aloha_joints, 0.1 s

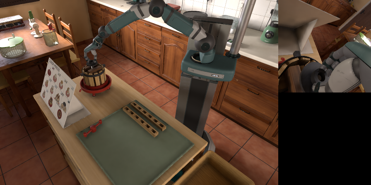R joints 75 51 70 22 1, 266 -697 1060, 1 -1 -100, 25 -97 1, 26, tips 15 26 124, 21 68 126, 3 66 125. Torso joints 748. Base. Camera 1173 113 1715, -70 -34 -63, -43 90 -2
[1.305, 0.887, 1.222, 0.375, 0.021, 0.27, 0.015, 0.026, 0.124, 0.021, 0.068, 0.126, 0.003, 0.066, 0.125, 0.748, 0.000, 0.000, 0.000]

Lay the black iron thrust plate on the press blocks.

[1.305, 0.892, 1.228, 0.365, 0.020, 0.11, 0.017, 0.050, 0.117, 0.020, 0.051, 0.121, 0.004, 0.059, 0.123, 0.748, 0.000, 0.000, 0.000]
